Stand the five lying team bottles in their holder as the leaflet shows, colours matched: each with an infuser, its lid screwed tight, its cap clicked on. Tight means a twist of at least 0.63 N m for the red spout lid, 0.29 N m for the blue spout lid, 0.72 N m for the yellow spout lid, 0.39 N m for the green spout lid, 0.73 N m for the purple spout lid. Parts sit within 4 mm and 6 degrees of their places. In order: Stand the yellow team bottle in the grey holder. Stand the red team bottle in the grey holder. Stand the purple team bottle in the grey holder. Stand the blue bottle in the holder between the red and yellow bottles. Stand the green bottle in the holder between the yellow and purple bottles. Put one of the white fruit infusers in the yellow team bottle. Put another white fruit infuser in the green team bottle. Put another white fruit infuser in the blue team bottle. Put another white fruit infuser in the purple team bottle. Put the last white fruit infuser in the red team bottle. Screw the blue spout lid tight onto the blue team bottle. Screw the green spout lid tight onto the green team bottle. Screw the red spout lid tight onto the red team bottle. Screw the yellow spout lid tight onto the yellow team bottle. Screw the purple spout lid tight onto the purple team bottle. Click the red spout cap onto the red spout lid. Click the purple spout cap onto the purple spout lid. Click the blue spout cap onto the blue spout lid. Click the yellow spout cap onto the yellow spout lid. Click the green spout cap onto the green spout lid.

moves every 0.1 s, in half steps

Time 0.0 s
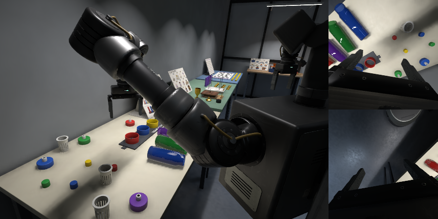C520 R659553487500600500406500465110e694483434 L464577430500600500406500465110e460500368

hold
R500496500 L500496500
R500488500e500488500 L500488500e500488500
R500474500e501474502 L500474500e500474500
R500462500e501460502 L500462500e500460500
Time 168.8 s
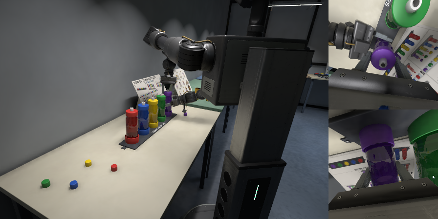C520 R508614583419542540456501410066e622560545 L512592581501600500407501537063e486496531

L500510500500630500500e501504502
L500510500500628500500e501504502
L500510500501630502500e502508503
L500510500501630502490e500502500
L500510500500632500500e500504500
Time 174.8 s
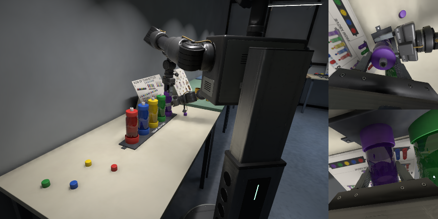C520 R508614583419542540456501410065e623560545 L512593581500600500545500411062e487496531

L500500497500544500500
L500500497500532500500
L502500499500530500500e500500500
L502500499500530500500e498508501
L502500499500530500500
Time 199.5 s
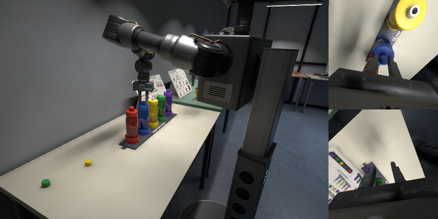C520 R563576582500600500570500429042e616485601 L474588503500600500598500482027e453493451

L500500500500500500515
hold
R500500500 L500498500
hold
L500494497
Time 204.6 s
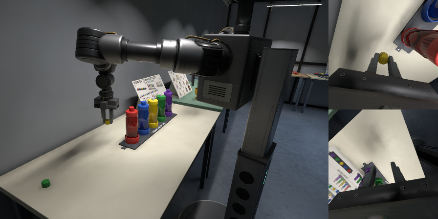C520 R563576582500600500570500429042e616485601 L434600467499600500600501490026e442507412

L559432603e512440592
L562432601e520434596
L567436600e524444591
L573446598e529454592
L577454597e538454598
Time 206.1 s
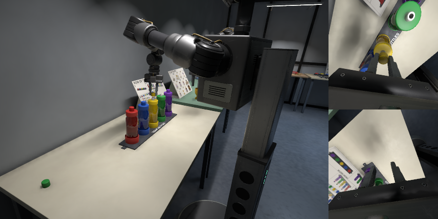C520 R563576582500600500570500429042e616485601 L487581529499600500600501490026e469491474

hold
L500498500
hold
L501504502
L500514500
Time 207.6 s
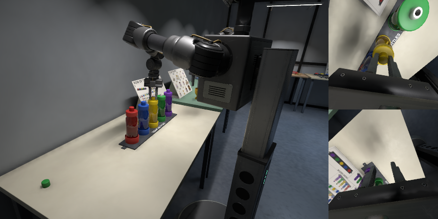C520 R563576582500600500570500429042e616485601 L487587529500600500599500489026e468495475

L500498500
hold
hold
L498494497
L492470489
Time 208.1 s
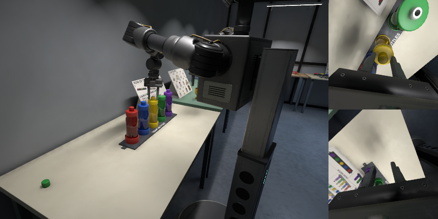C520 R563576582500600500570500429042e616485601 L487587529500600500599500489042e468495475

L483446473
L458450439501498502503
L436472403
L423488383500498500500e434480387
L419492376499498498500e440484378
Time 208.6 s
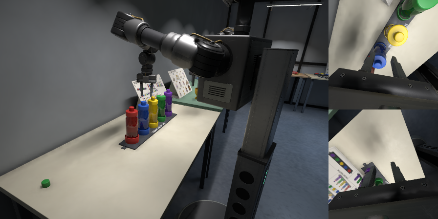C520 R563576582500600500570500429042e616485601 L475578512499600500600501490045e457488457

L421494379e449490377
L422496381e456496374
L423498383500498500500e465498372
L422502381
L420504378
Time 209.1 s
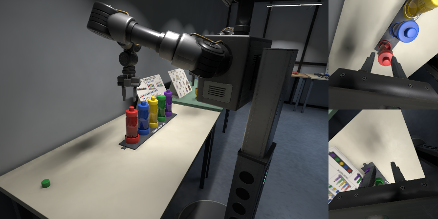C520 R563576582500600500570500429042e616485601 L455577482500600501600500492045e446487425

L419508381498498501500
L420512382498496501500
L422514384e504518392
L423520383e509520395
L427528388500498500500e512522410
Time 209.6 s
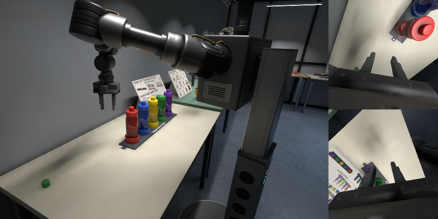C520 R563576582500600500570500429042e616485601 L435581453500600500600500493045e445491396

L427538388
L427546392
L430556395498498501500
L431564397
L433572400498498501500
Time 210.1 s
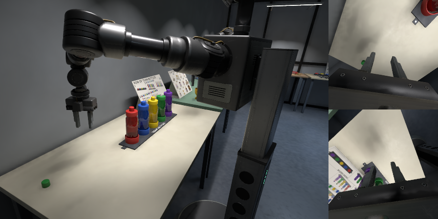C520 R563576582500600500570500429042e616485601 L417593426500600500600500495045e448501379

L434578402500498500500e505558469
L436582403e502562482
L436582403501496502500e500556493
L433582403e494554509
L436580408500498503500e490558524
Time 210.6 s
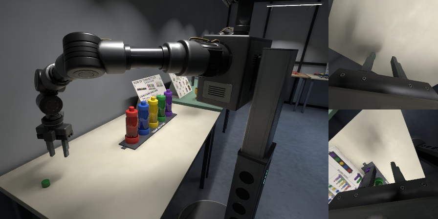C520 R562576582500600500570500429042e616485601 L400613401501600500600499497045e448514376

L450578427
L466568453
L482542478
L492516496
hold
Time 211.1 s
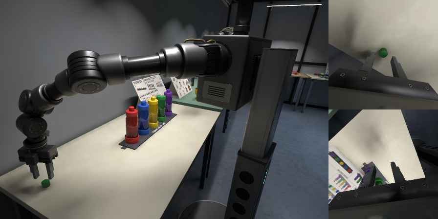C520 R562576582500600500570500429042e616485601 L392626389500600500600500497045e446525383

hold
hold
hold
L500518503
L501536502500498500500
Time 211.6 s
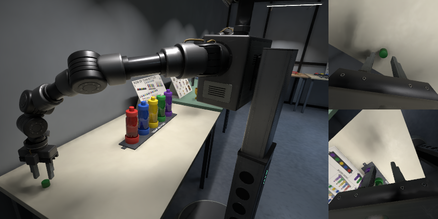C520 R562576582500600500570500429042e616485601 L392627390500600500600500498045e446525383

L501544502
L500540500500500500471
L500526500
L499510498500500500500
hold
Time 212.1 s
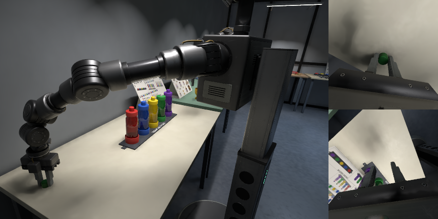C520 R562576582500600500570500429042e616485601 L392635390500600500600500498026e446531387

L501494502
L504468509
L509440523
L522432558
L536440595
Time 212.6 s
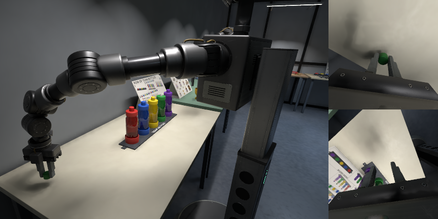C520 R562576582500600500570500429042e616485601 L394626395500600500600500498026e446524382

L544448616
L545450621
L545452621
L545452621
L548452618
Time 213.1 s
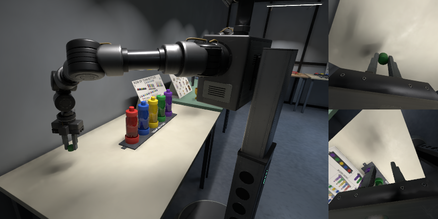C520 R562576582500600500570500429042e616485601 L406613424500600500600500498026e445516386

L548452615
L553452615e488472558
L556450615
L560450612
L562450611e494460581
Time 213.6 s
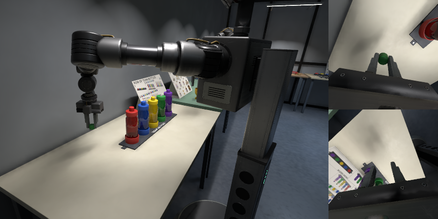C520 R562576582500600500570500429042e616485601 L419601453500600500600500498026e442510401

L565452608e499448587
L565452608e504446591
L569454606e509456592
L570452608e516456597
L570454605e522454595
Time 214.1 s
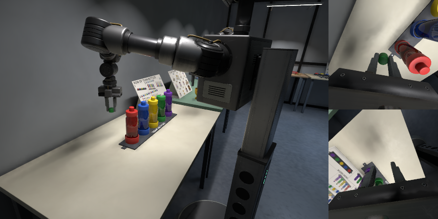C520 R562576582500600500570500429042e616485601 L436589480500600500600500498026e444498424

L570456605
L572462604
L576470603
L579476603e546472602
L583480605e556470605
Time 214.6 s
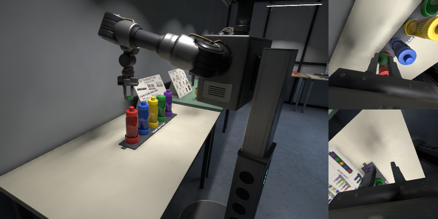C520 R562576582500600500570500429042e616485601 L455580506500600500600500498026e452490448

L586484603e559482603
L588490599e560498597
L591494600
L591496600
L592498601
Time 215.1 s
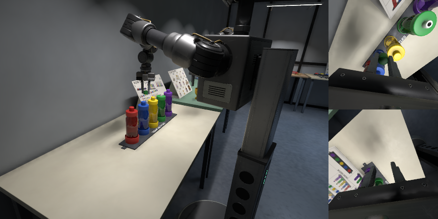C520 R562576582500600500570500429042e616485601 L477578531500600500600500498026e469489473

L591498600
L591498600
L586502593
L561514565
L531524532
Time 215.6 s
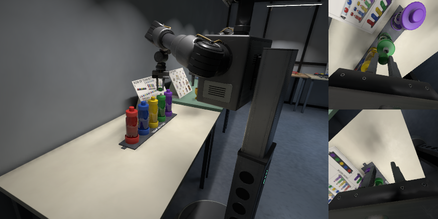C520 R563576582500600500570500429042e616485601 L499579554500600500600500498026e493494494

L505520511
L497510500
hold
hold
hold
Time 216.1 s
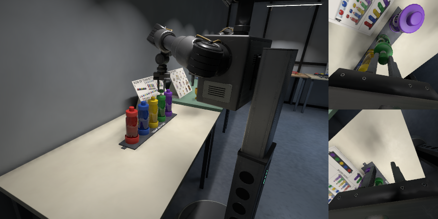C520 R562576582500600500570500429042e616485601 L500581555500600500600500498026e495496495

L500508500
L499518498
L499528498
L500530500
L500528500
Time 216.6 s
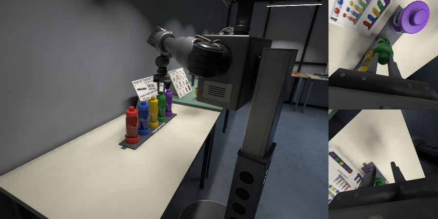C520 R562576582500600500570500429042e616485601 L500586555500600500600500498026e495499495

L500522500
hold
L502512499
hold
L500512500
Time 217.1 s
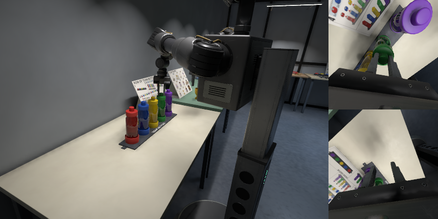C520 R563576582500600500570500429042e616485601 L500587555500600501600500498026e495500496

hold
L500508500
L500502500
L500500500498500501516
hold
L502498499500500500500
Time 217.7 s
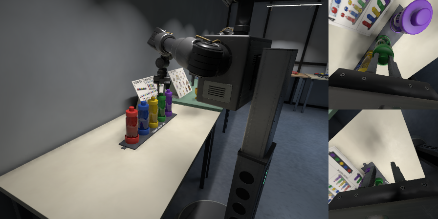C520 R562576582500600500570500429042e616485601 L500587555500600500600500498033e495500496

L500498497
L499498498
hold
L504482495
L512452489
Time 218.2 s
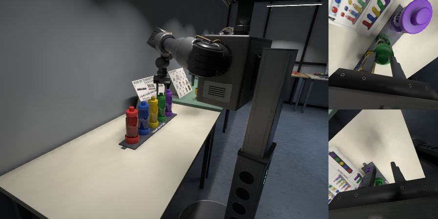C520 R562576582500600500570500429042e616485601 L500586555500600500600500498042e494499495

L531432468
L561436437e469428463
L578446417e468430459
L580454416e477444465
L564464432e491452474
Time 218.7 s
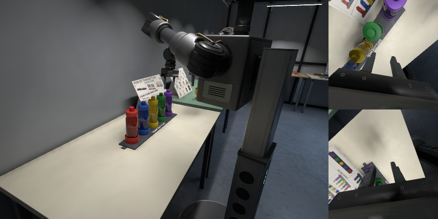C520 R563576582500600500570500429042e616485601 L514572540499600501600501498042e488484487

L545476453e501462484
L524488475e503478493
L510496490
hold
hold
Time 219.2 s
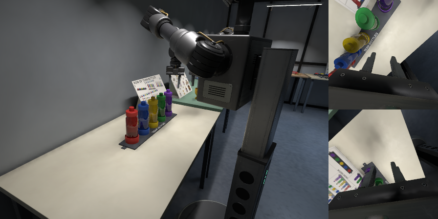C520 R563576582500600500570500429042e616485601 L520568534500600500600500498042e488478485

hold
L502500499
hold
hold
hold
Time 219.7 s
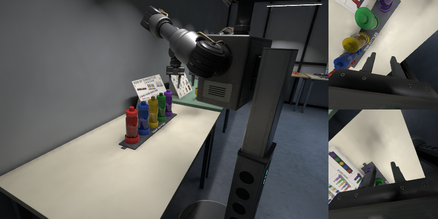C520 R563576582500600500570500429042e616485601 L520568534500600500600500498042e488478485

hold
hold
hold
hold
hold
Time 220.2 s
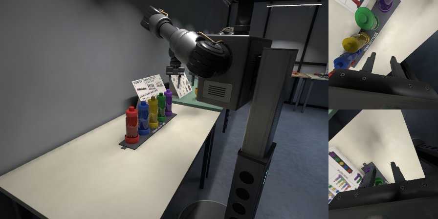C520 R563576582500600500570500429042e616485601 L520569534500600500600500498042e488478485

done
